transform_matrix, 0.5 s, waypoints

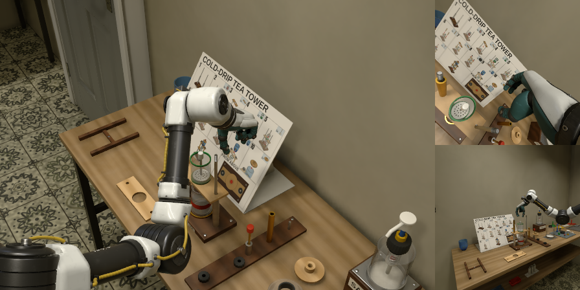R 561 -486 272, 1 -2 -100, 80 -60 2, 40, tips 15 19 124, 24 74 125, 6 74 125, -10 40 66, -21 39 59. Base. Camera -412 -498 1148, 74 4 -67, 6 -100 0
matrix: 0.598 0.801 0.013 0.561 0.801 -0.598 -0.021 -0.486 -0.009 0.023 -1.000 0.272; gripper: 0.040; thumb: 0.015 0.019 0.124; index: 0.024 0.074 0.125; middle: 0.006 0.074 0.125; ring: -0.010 0.040 0.066; little: -0.021 0.039 0.059
base: 0.000 0.000 0.000

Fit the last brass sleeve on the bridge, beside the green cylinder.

matrix: 0.596 0.803 0.003 0.471 0.803 -0.596 0.000 -0.586 0.002 0.003 -1.000 0.176; ring: -0.010 0.040 0.065
